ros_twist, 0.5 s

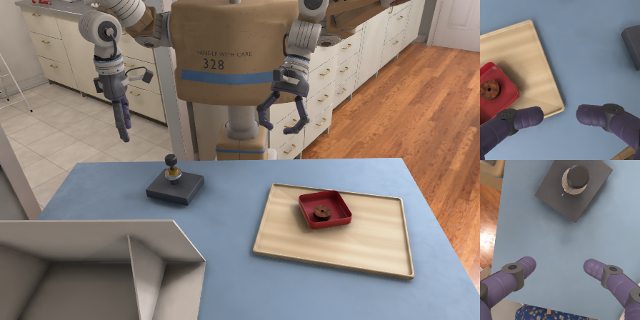R 482 -205 188, 0 1 -100, 95 31 0, 46, tips 0 -32 146, 0 31 147. L 434 151 162, 50 -24 -83, -43 -90 0, 28, tips 0 22 130, 0 -22 130. Base. Camera 1201 187 609, -81 -14 -56, -13 99 -5

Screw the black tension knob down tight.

right_twist: {linear: {x: 0.003, y: -0.028, z: 0.004}, angular: {x: 0.00, y: 0.00, z: 0.00}}
right_gripper: {position: 0.047}
right_thumb: {thumb_x: 0.000, thumb_y: 0.000, thumb_z: 0.000}
right_index: {index_x: 0.000, index_y: 0.000, index_z: 0.000}
left_twist: {linear: {x: 0.000, y: 0.001, z: 0.000}, angular: {x: 0.00, y: 0.00, z: 0.00}}
left_gripper: {position: 0.028}
left_thumb: {thumb_x: 0.000, thumb_y: 0.000, thumb_z: 0.000}
left_index: {index_x: 0.000, index_y: 0.000, index_z: 0.000}
cmd_vel: {linear: {x: 0.000, y: 0.000}, angular: {z: 0.000}}
